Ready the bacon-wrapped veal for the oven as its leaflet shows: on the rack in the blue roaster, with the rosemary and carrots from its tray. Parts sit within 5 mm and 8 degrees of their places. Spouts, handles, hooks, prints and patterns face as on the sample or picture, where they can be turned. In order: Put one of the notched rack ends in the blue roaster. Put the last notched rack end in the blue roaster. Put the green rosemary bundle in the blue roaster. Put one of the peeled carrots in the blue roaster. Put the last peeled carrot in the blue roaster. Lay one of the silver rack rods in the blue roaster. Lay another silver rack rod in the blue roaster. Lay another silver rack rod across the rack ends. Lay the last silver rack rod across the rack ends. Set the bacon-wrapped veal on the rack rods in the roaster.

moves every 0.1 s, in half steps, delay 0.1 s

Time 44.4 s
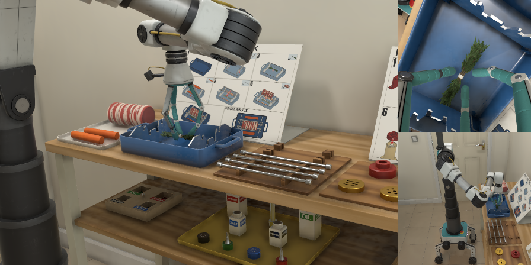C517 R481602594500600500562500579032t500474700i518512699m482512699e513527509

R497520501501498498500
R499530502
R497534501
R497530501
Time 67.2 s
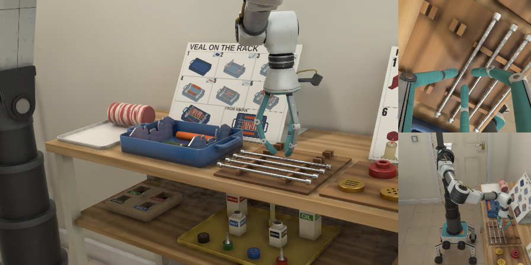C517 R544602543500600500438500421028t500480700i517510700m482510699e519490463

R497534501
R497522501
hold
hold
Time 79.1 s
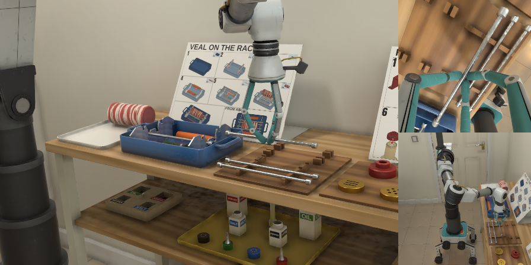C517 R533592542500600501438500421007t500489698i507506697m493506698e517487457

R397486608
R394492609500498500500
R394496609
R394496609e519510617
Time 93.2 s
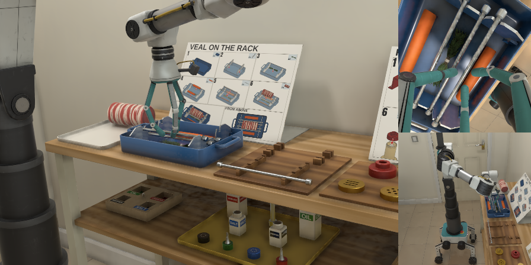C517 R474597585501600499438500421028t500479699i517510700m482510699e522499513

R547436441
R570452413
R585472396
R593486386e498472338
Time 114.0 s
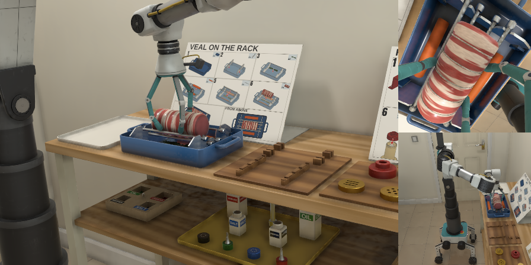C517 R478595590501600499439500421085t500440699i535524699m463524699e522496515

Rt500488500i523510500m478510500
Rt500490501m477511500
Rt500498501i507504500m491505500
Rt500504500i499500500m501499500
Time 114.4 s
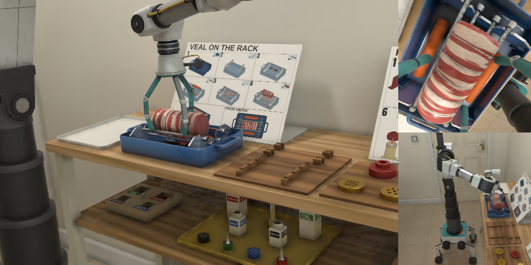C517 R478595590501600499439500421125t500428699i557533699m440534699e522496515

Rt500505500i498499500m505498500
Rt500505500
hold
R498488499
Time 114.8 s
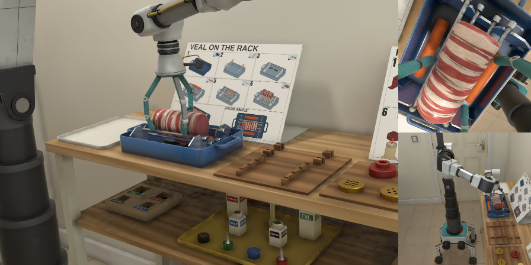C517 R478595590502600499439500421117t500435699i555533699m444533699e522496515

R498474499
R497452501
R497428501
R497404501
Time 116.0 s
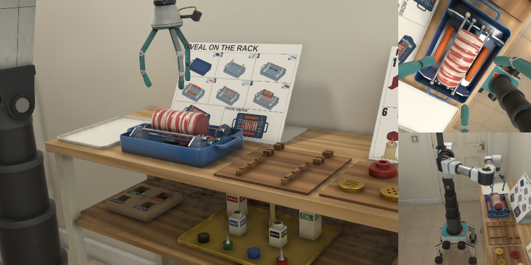C517 R478563590502600500439501421116t500436699i555532699m444533699e523479513

hold
hold
hold
hold
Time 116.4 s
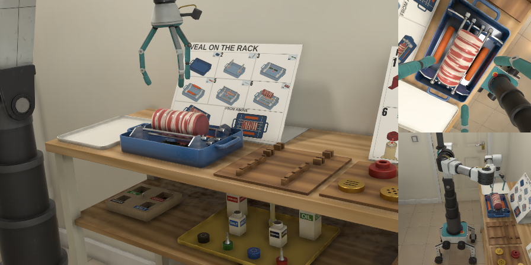C517 R478563590502600499439500421116t500436699i555532699m444533699e523478513

hold
hold
hold
hold
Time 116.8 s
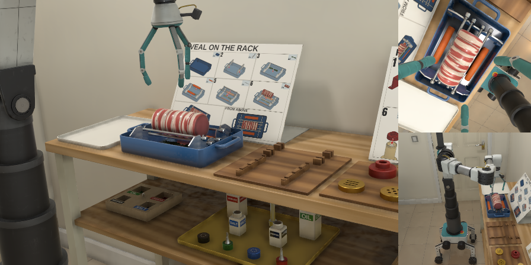C517 R478563590502600499439500421116t500436699i555532699m444533699e523478513

done
